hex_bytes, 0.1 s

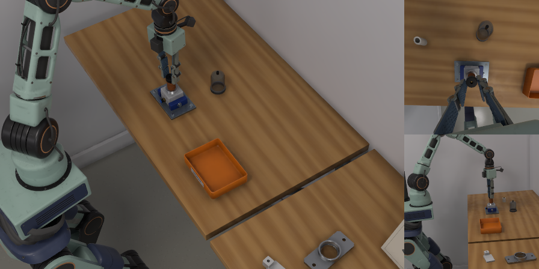R -143 1379 1356, 0 100 0, 75 0 -66, 30. Camera 1499, -3 78 63, 100 3 0

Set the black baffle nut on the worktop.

8008008007FC8005E4FFF
